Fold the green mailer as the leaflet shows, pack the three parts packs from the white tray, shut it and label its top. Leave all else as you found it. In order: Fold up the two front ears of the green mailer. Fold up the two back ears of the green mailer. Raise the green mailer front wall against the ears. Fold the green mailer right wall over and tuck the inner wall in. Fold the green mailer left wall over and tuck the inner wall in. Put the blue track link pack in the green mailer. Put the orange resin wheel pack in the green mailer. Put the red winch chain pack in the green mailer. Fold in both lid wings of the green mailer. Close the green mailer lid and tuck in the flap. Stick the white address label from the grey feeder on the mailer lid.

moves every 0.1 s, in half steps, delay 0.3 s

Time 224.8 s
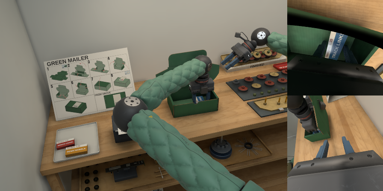C533 R589657547421560490488500599044e733655482 L554690515500600500599500513055e478622413

hold
hold
L497496496
L495496495
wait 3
L500452498
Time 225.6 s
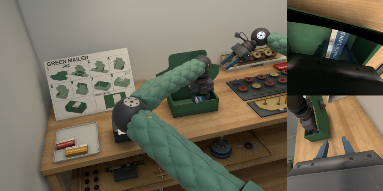C533 R588657547421560490488500599044e733655483 L553690514500600500599500513055e478622413

L498408498
L493388495e512456498
L482404491
L453436481
L421466474500498500500
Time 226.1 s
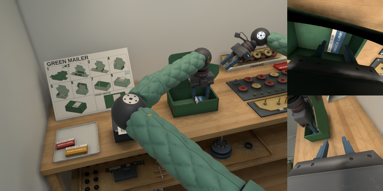C533 R588657547421560490488500599044e733655483 L553675514500600500599500513055e478615411

L402484464500492500500e452506453
L399490459500484500500e449506447
L404494454500476500500e451510447
L406496454500470500500e453510444
L400498452500464500500e455510442
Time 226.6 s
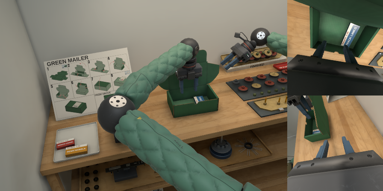C533 R588658547421561490488500599044e733655483 L535666508500600500599500517055e469612401

L402498452500464500500e459512445
L400500452498464500500e461516445
L400498452498464500500e463514443
L404498452500466500500e468512446
L401496450500464500500e467516440
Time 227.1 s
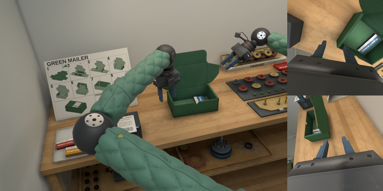C533 R589657547421560490488500599044e733655482 L509666496500600500589500546055e455613383

L404498452500466500500e472516448
L402498452500466500500e474516447
L402498452500464502500e478512451
L400498452500464502500e481514452
L402496452500464500500e481518454
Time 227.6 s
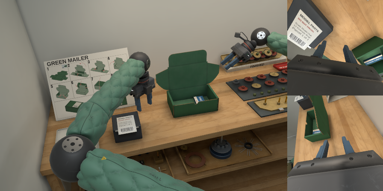C533 R588657547421560490488500599044e733655482 L483666483501600500570499572055e445615364

L404498452500464500500e484516458
L406498454500466500500e488510461
L402498452498464500500
L404496452498464500500
L406496454500466502500
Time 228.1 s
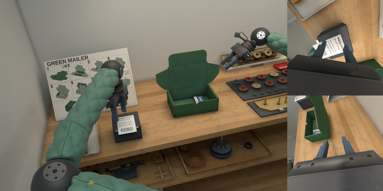C533 R588657547421561490488500599044e733655483 L456667471500600500542499591055e438618346

L406496454500466502500e493508469
L406498454500464500500
L406496456500464500500
L408500455500466502500
L428510464500474502500e497508494
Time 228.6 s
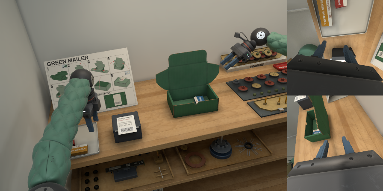C533 R588657547421561490488500599044e733655483 L430667458501600500510500599055e435622332

L449520473500480500500
L471534484
L493540495500498502500
L502526500
hold
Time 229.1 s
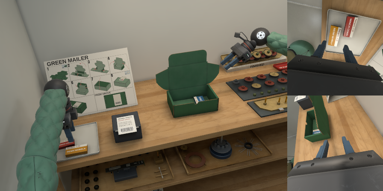C533 R588657547421561490488500599044e733655483 L410671449501600500485500599055e434625324

L504496497
hold
hold
hold
L504496501
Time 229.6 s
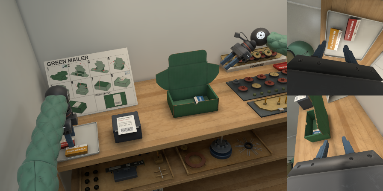C533 R588657547421561490488500599044e733655483 L409676448500600500485500599055e433627323

L506494501
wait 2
L502496500
hold
L504510499500498500497
L508540497500498500497
L507556495e500514510
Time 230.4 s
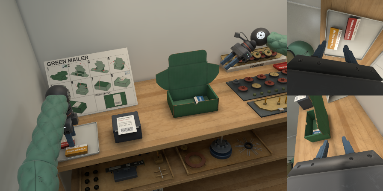C533 R588657547421561490488500599044e733655483 L410676449500600500485500599055e433627324

L505552495
L504534497500498500500
L504524497
L504514499
L504506499
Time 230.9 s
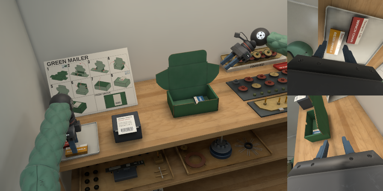C533 R588657547421561490488500599044e733655483 L410686449500600500484500599052e433629323

hold
L502496498
L502494498500500500487
hold
hold
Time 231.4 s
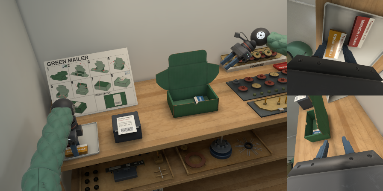C533 R588657547421561490488500599044e733655483 L411691449500600500483500599052e433631323

hold
L502490500
L502478500
L504456497
L504432497e504478516
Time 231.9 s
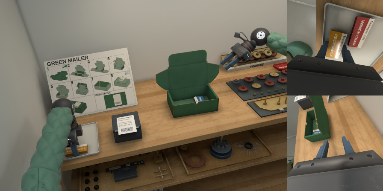C533 R588657547421561490488500599044e733655483 L411690448501600500483500599043e433631323

L502432498
L502460500
L502486500
hold
hold
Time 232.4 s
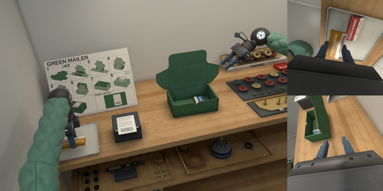C533 R588657547421561490488500599044e733655483 L411678448501600500483500599043e433627323

L506456501500502502500
L515420506500506502500
L541428518500516500500
L568462532500528500500e507482547
L583488542500534500500e508482555
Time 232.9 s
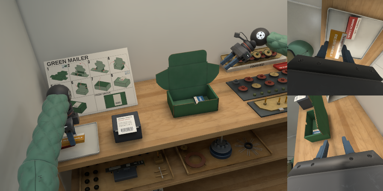C533 R588657547421561490488500599044e733655483 L411672449500600500484500599043e433626323

L588496545500536500500e509488557
L592498547500538500500e511488559
L590496545500538500500
L592494547500538500500
L592496545500538500500
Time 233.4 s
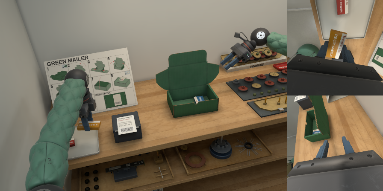C533 R588657547421561490488500599044e733655483 L432666460500600500515500599043e435621333

L590496545500538498500e516492568
L590496545500538498500e521486570
L592496547502538500500
L588498545502536500500
L590496545500538500500e526496577
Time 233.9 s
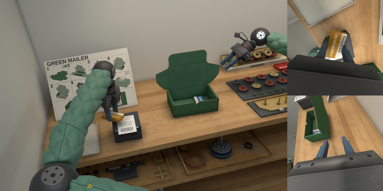C533 R588657547421561490488500599044e733655483 L454666472500600500546500589043e438619344

L590496545500538500500e530490578
L590496545500536500500e532494578
L590498545500538500500e534500580
L590498545500538500500e536500579
L588496545502538500500e538500577
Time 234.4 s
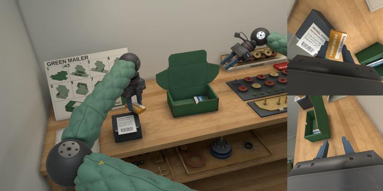C533 R588657547421561490488500599044e733655483 L478666485500600500574500567043e443616360

L588496545502538500500e543502581
L590496545500536500500e547504582
L587498543500536500500e548504580
L587498543500534500500e550506577
L589500539502526500500e552508577
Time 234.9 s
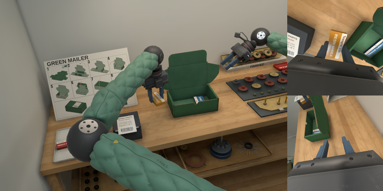C533 R588657547421561490488500599044e733655483 L502666498500600500593500537043e452614378

L588502535502518500500e551510571
L590508531e553508569
L579518526e550512563
L553544516e533526546
L523568505500500498500e515542530
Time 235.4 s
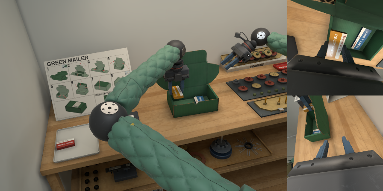C533 R588657547421560490488500599044e733655483 L526667509500600500599500513043e464613396

L504580499e505548521
L500578498
L499560496
L499538496500500500510
L500514498
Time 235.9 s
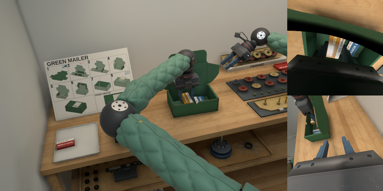C533 R588657547421560490488500599044e733655483 L536683513500600499599500513043e470618404

L500502498
hold
hold
hold
hold
hold
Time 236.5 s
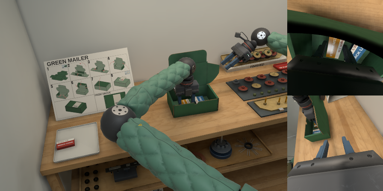C533 R589657547421560490488500599044e733655482 L536690513500600500599500513053e469623405

L497498494
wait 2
L498496498
hold
L500494498
L499460496
L499416496e513466504
L495392495
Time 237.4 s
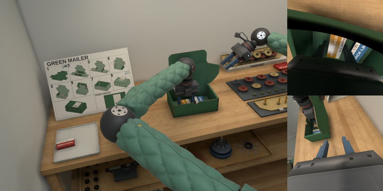C533 R588657547421560490488500599044e733655483 L535690512500600499599500513053e469623404

L487400492
L455430483
L421462474e473496468
L402484466500492500500e463500455
L401490462500482500500
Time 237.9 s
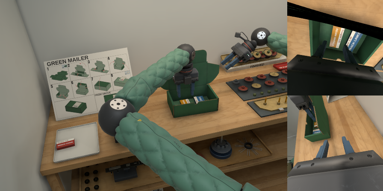C533 R589657547421560490488500599044e733655482 L534671511500600500599500513053e469615402

L405494462500474500500
L407496463500468500500
L406498464500462502500e469508454
L403498462500462502500e471508456
L405496462500462500500e473510458
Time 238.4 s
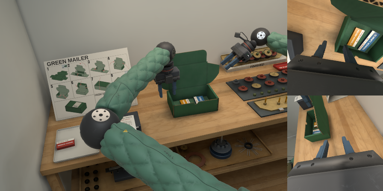C533 R588657547421560490488500599044e733655482 L510666503501600500597499525053e458614387

L405500462500462500500e476512461
L406498464500462500500e478512463
L404498464500460500500e480512463
L407498463500462500500e483512466
L407496463500462500500e483514466
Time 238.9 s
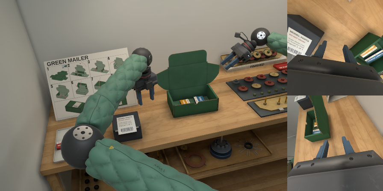C533 R588657547421560490488500599044e733655482 L485666494500600500583500556053e448615372

L407496463500462500500e485512470
L405498462500462500500e488510474
L407498463500462502500e490510477
L407498463500462502500e491510479
L405496462500462500500
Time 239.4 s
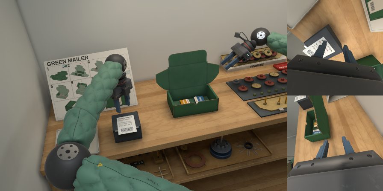C533 R588657547421561490488500599044e733655482 L459666484501600500557499582053e442617358

L407496463500462500500
L407498463498462500500
L410496465500462502500e497504492
L407496463500462502500e497504494
L407496461500462502500e498506498
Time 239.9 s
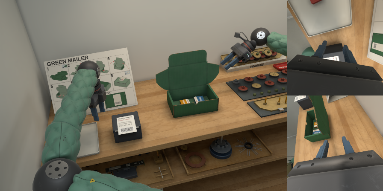C533 R588657547421561490488500599044e733655483 L433667474501600500524499597053e438620347

L407498463500462500500e499508506
L407498463500462500500e500508510
L425506471500468502500e500510514
L446518478500476502500e500512516
L470530486500486502500
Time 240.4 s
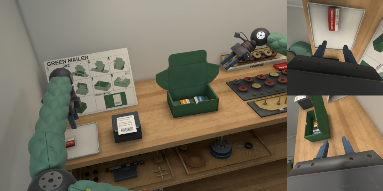C533 R588657547421561490488500599044e733655483 L408667465501600500489500599053e437621341

L489542494
L500530498
L502512498
hold
hold
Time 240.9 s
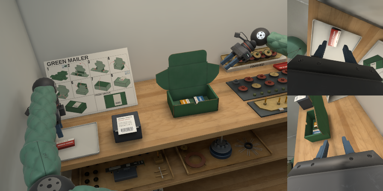C533 R588657547421561490488500599044e733655483 L395674460500600500470500595053e436624339

hold
hold
L504496499
L506494501
hold
hold
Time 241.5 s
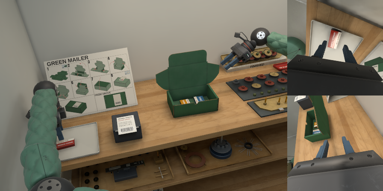C533 R588657547421561490488500599044e733655483 L395676460500600500470500596053e436625339

hold
L508526497500504500497
L510556497500506500500
L508560497
L506540497500504500500e501514520
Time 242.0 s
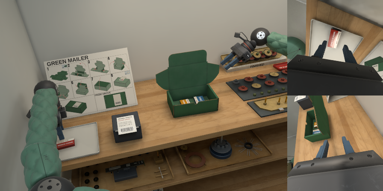C533 R588657547421561490488500599044e733655483 L395676460500600500471500596053e436625339

L506526497e503506520
L504516499
L504508499
hold
hold
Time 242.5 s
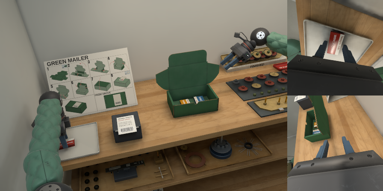C533 R588657547421561490488500599044e733655483 L396689460500600500474500597050e435629338

L502496498500500500485
hold
hold
hold
L502492500
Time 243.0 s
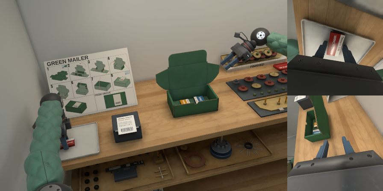C533 R588657547421561490488500599044e733655483 L396690460500600500474500597050e435629338

L502480500
L504466499
L504442497
L504428497
L502446500
L502478500
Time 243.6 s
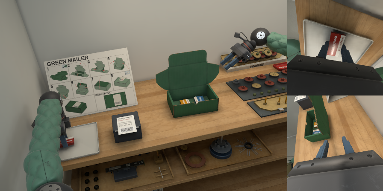C533 R588657547421561490488500599044e733655483 L396687460500600500474500597039e435628338

hold
hold
hold
R504496497
L504494497
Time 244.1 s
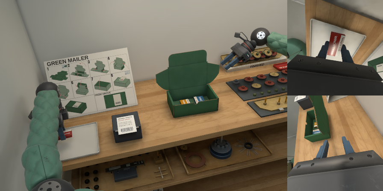C533 R588657547421561490488500599044e733655483 L396678460500600500475500597039e435626339

L504494497
hold
hold
L506454499e508482523
L517420504500504500500e510470527
L549428515500516500500e510478527
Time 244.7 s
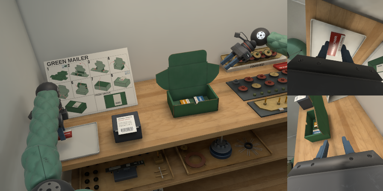C533 R588657547421561490488500599044e733655482 L396678460500600500474500597039e435626338

L576464523500526500500e508490527
L594488530500532500500e508492529
L602494535500534500500
L604496535500536500500
L604496535500536500500
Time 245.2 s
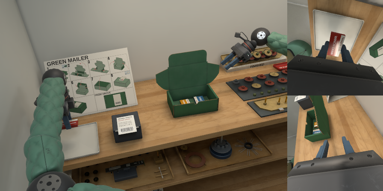C533 R588657547421561490488500599044e733655482 L408665464500600500488500599039e436621339

L606496534500536500500e513494547
L604496535500536500500e516490550
L604494533500536498500e516494552
L606498532500536498500e517498556
L607496536500536500500e519498562
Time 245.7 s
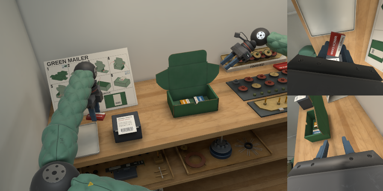C533 R588657547421561490488500599044e733655483 L435666474500600500521500598039e438619345

L602496535500534500500e522496563
L606496534500536500500e524496563
L602496533500536500500e526496565
L606496534500536500500e531494570
L604496535500536498500e533496574
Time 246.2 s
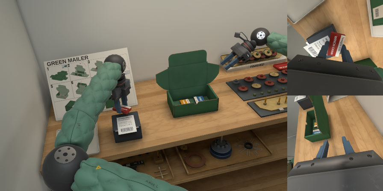C533 R588657547421561490488500599044e733655483 L463666483500600500552500585039e442616357

L604496535502536498500e533500572
L602498535502536500500e535504574
L604498533500536500500e540502575
L604496533500536500500e544500576
L602496533500534500500e548498576
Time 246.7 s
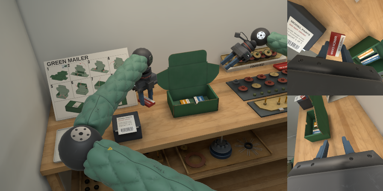C533 R588657547421560490488500599044e733655483 L491666493500600500578500563039e448614371

L602498533500534500500e550504575
L600496533502536500500e552508577
L600496533502534498500e554508575
L602498533500530498500e558508574
L600502531500524500500e562508574
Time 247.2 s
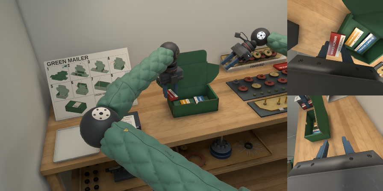C533 R588657547421560490488500599044e733655483 L519666503500600500594501534039e459612388

L596504530502514500500e561510570
L587510527502506500500e558512562
L565528518e546520552
L540550510e530532538
L517568504e514542526
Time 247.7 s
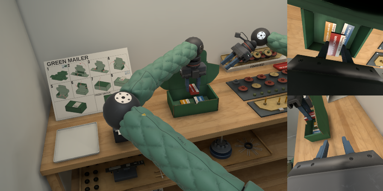C533 R589657547421560490488500599044e733655483 L548667513500600500599500513039e476612408

L502574500
L498558498
L499534496500500500510
L501514496
hold
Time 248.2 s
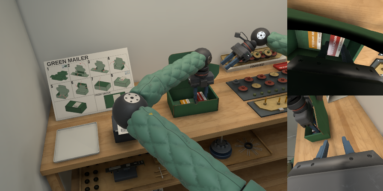C533 R588657547421560490488500599044e733655483 L553683515500600500599500513039e478618412

hold
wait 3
L498498498
L495498497
L495498497
hold
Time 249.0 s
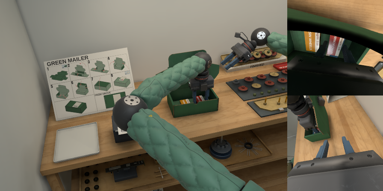C533 R588657547421560490488500599044e733655483 L554687515500600500599500513049e478621413

hold
L499468496
L501440496e511482504
L501428496e515472506
L495432495500502500500
